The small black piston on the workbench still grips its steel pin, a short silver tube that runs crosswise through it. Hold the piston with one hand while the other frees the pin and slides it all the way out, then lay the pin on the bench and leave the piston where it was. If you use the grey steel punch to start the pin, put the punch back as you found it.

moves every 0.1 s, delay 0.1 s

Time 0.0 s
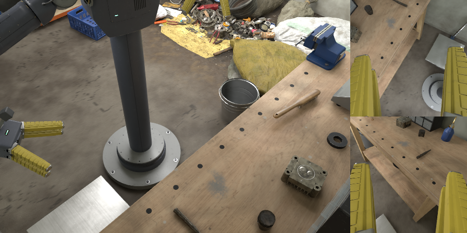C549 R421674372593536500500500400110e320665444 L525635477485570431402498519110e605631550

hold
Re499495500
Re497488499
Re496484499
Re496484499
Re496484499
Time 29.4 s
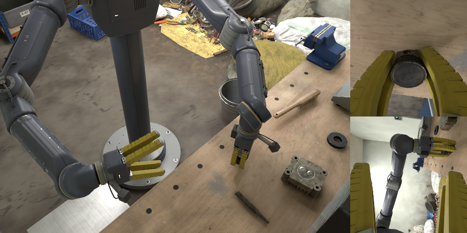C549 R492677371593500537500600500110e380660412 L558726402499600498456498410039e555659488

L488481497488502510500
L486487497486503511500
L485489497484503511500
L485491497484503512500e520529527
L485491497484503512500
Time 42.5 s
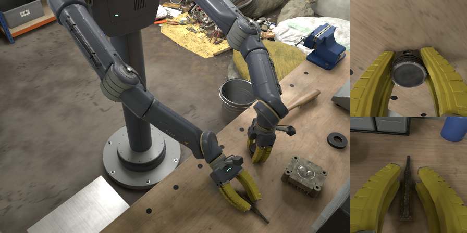C549 R562730359560534428423500436027e457666431 L574733410500600500512500401039e564665495

hold
hold
hold
hold
hold
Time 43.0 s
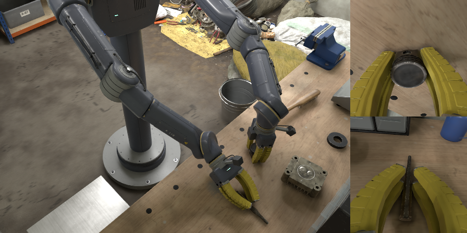C549 R561730359560534428423500436012e457666431 L574733410500600500512500401039e564665495

hold
R501499502500499500500
R500495503500498500500
R495489507500495500500
R488486511500491500500
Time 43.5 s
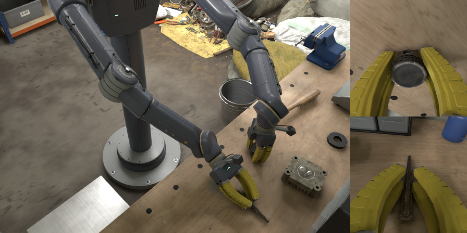C549 R561729361562534429425500434012e456665430 L574733410500600500512500401039e564665495

R482490518500486500500
R479495524500482500500
R477496527500480499500
R476496528500479499500
R476497528500479499500
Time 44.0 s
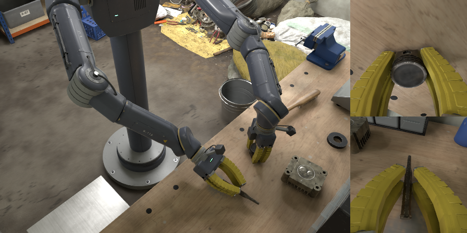C549 R551725372579534448445500416012e436658418 L574733410500600500512500401039e564665495

R477498529500479499500
R481499531500479499500
R486500533500479499500
R492501533500481499500
R496502532500482499500
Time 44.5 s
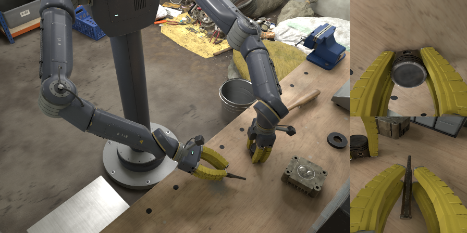C549 R542725388592533479478500402012e413665413 L574733410500600500512500401039e564665495

R498503533500482499500
R497504533500482499500
R501503530500484498500
R508503524500488498500
R513503516500493499500
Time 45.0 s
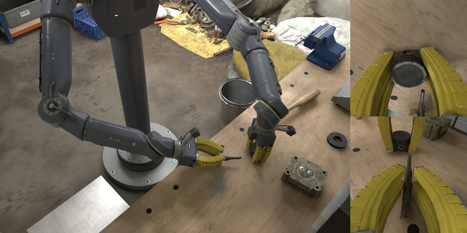C549 R541726404595531508508500400012e404689421 L574733410500600500512500401039e564665495

R514503508
R511502502
R506501500
hold
hold
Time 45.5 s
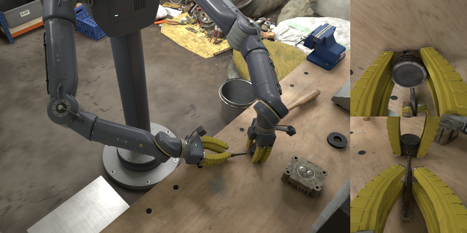C549 R546728407594531512512500401012e409693424 L574733410500600500512500401039e564665495

R500500500
R502500500
R504500501
R507499501
R509499501
R509500501
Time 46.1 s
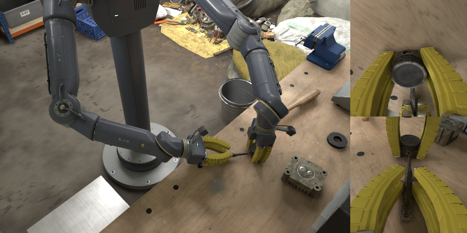C549 R548728407594531511512500401012e411692424 L574733410500600500512500401039e564665495

R508501501500500499500
R504502500500500498500
R502503501500500498516
R501503501
R501502501500500499500
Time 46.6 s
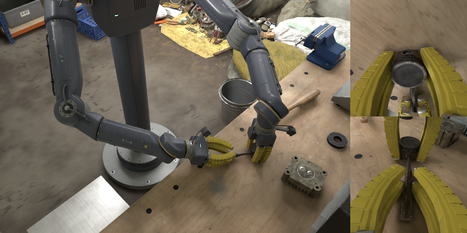C549 R551729407595529512512500401012e414695426 L574733410500600500512500401039e564665495

hold
hold
hold
hold
R499500500500500501500
R499499500500500502500
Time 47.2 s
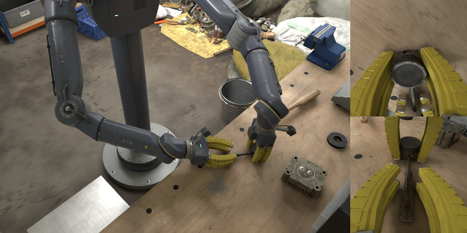C549 R551729407595528512512500401029e414696427 L574733410500600500512500401039e564665495

R497495500499500506500
R494491500499500511500
R491489499498499516500
R488491498498499519471
R486495498498500520500
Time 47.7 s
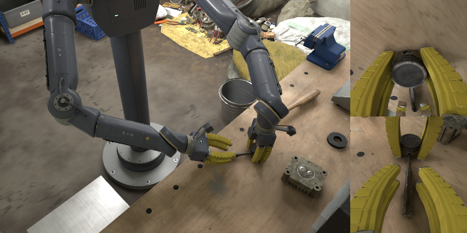C549 R549726408590542511512500401029e414679418 L574733410500600500512500401039e564665495

R484499497498500520500
R485501497498500520500
R485502498498500521500
R485503499498500521500
R485503498498500521500
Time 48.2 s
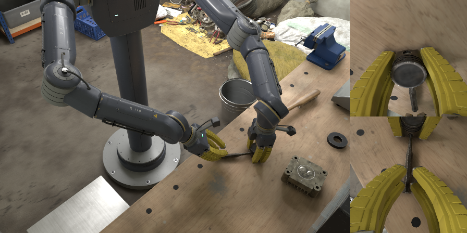C549 R541725406570571508512500401002e421648412 L574733410500600500512500401039e564665495

R485503498498500521500
R485503498498499520500
R485503499498499520500
R486504499498500520500
R490507501498500518500
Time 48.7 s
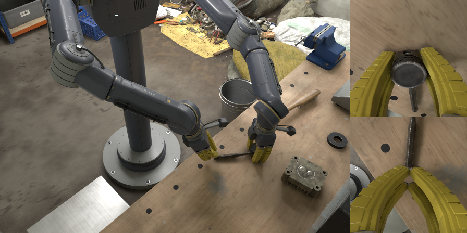C549 R532727405541591505512500401000e433633415 L574733410500600500512500401039e564665495

R493511500498500515500
R497514501499500512500
R501514501499500509500
R502510501
R501506500500500502500
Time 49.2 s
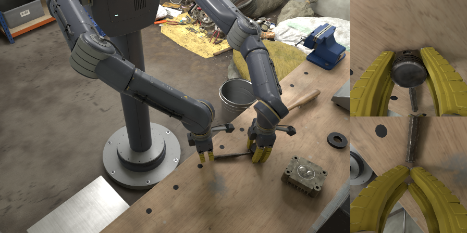C549 R529732405517598502512500401000e446632420 L574733410500600500512500401039e564665495

R499502499500500501500
hold
hold
R502500501
R503500501 L500502500
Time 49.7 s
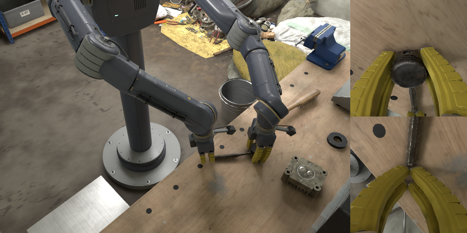C549 R529734405515599502512500401000e447633421 L574733410500600500512500401039e564665495

R504500501 L500503500
R505500500 L500504500
R507500500 L500505500
R509500501
R510500502 L498506500
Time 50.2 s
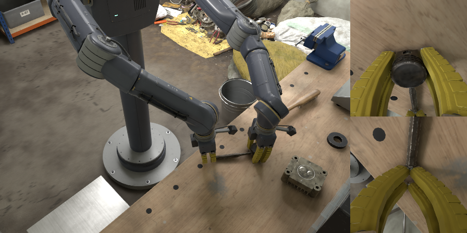C549 R531734405515599502512500401000e449633422 L574733410500600500513500401039e564664495

R510500502
R509500502
R509500503
hold
hold
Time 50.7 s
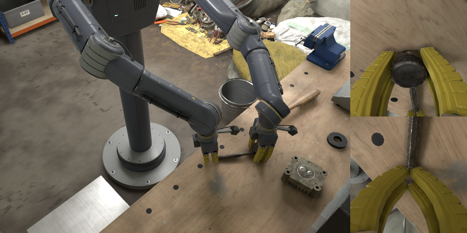C549 R532734404515599502511500401000e450634422 L576733410501600500513500401039e564664495

hold
R508500503
R509500503
R511500504
R512500504
hold
R511500504
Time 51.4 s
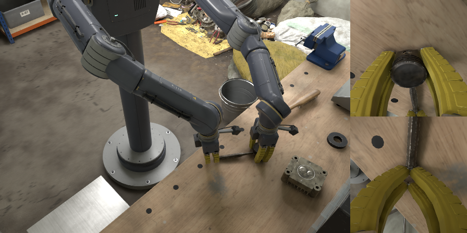C549 R533734404515599502511500401000e451634423 L576733411501600500513500401039e564664495

hold
hold
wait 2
R511500504
R512500504
R513500505
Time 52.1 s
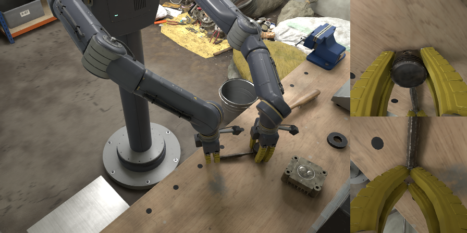C549 R534734404515599502511500401000e452635423 L577733411501600500513500401039e564664495

hold
hold
hold
R512499505
R513499505
R514500505
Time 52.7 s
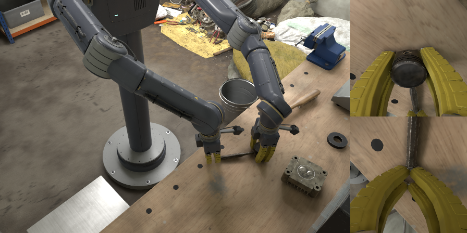C549 R534734404514599502511500401000e452635423 L577733411501600500513500401039e564664496

hold
R513499505
hold
hold
R513500506
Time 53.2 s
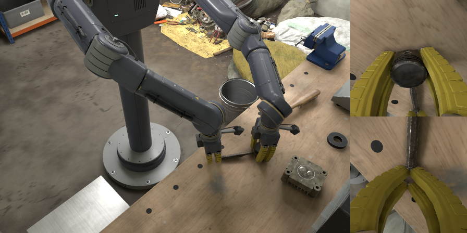C549 R535734404514599502511500401000e453635424 L578733411501600500514500401039e564664496

R514500506
R515499506
hold
hold
R514500506
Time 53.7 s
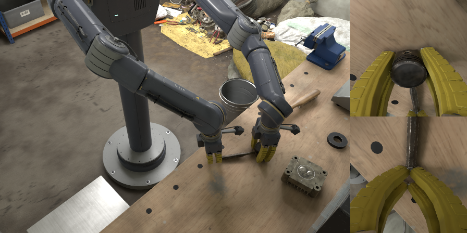C549 R535734404514599502511500401000e453635424 L578733411501600500514500401039e564664496

hold
hold
R514499506
R515499506
R511501505
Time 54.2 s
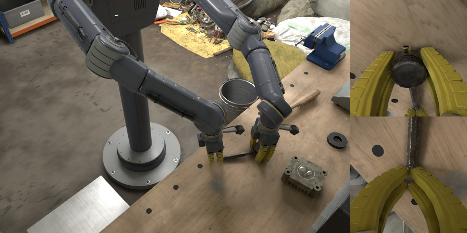C549 R538733406516599502512501401000e453636424 L575733410500600500513500401039e564664496

R502502500
hold
hold
hold
R500497500500500499535
R499493499500500497500
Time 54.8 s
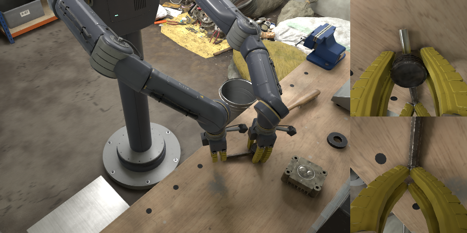C549 R539733406516599502512500401000e456637426 L574733410500600500512500401039e563664495

R499489499501500493500
R500487499502500489500
R504489500502500486500
R509492500502500483500
R513496501502500481500
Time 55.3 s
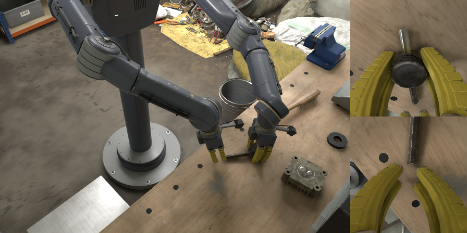C549 R540728406530595504512500401028e446634420 L574733410500600500512500401039e564664495

R514497501503500480500
R515497501503500480500
R514498500502500480500
R514498501502500480500
R514497501503500480500
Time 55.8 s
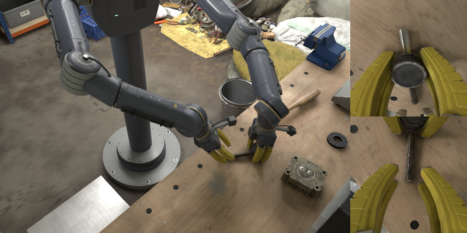C549 R547726407560580507512500401036e434644415 L574733410500600500512500401039e564664495

R515497501503500480500
R514497500502500480500
R514498501502500480500
R513500501502500481500
R511505501502500483500
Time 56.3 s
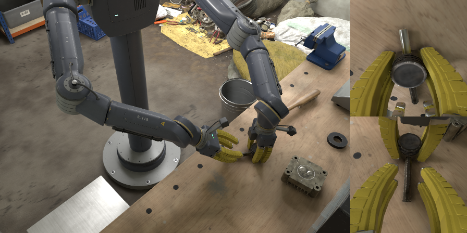C549 R555724407584554511512500401036e424666416 L574733410500600500512500401039e564664495

R509509501502500486500
R507512500501500489500
R505512501501500492500
R503509501501501495500
R502505500500501497500
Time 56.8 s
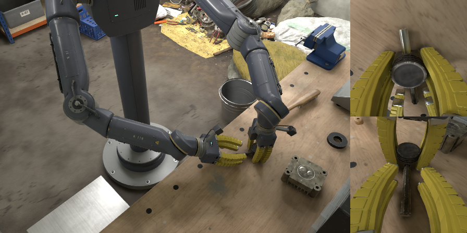C549 R559728408593534512513500401036e423691426 L574733410500600500512500401039e564664495

R501502499
R500502500
hold
hold
R500500500500500500464
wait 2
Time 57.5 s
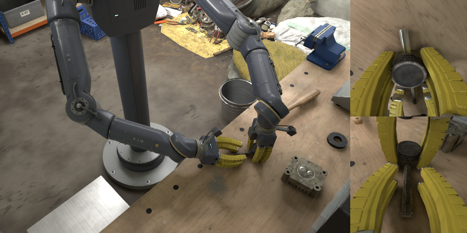C549 R559729408594531511512500401036e423694428 L574733410500600500512500401039e563664495

hold
hold
hold
hold
R501501499
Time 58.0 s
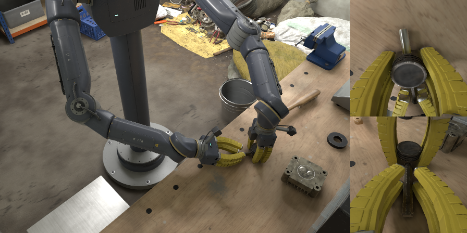C549 R559729408594531511512500401013e423694428 L574733410500600500512500401039e563664495

hold
hold
hold
R497501499
R493501499
